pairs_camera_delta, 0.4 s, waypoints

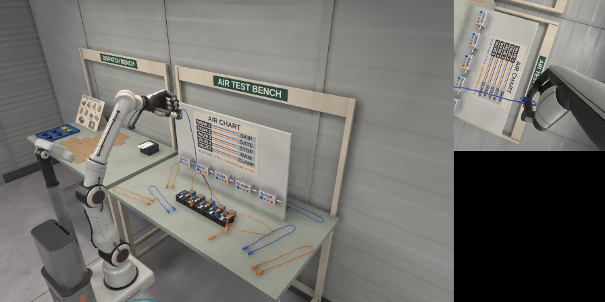R -213 -177 1520, 92 30 23, -7 -46 88, 0, tips 26 51 155, 27 79 157, 9 65 89, -14 62 79, -31 60 72. Base. Camera 2063, -2 -89 -46

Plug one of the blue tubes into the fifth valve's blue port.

position x=-15 y=-12 z=+4 rotation rx=-0.3 ry=-0.4 rz=-1.9 thumb thumb_x=+2 thumb_y=+21 thumb_z=-11 index index_x=+3 index_y=-19 index_z=-11 middle middle_x=+0 middle_y=+0 middle_z=+0 ring ring_x=+0 ring_y=+0 ring_z=+0 little little_x=+1 little_y=+0 little_z=+0 | base forward=+0 left=+0 turn_left=+0.0
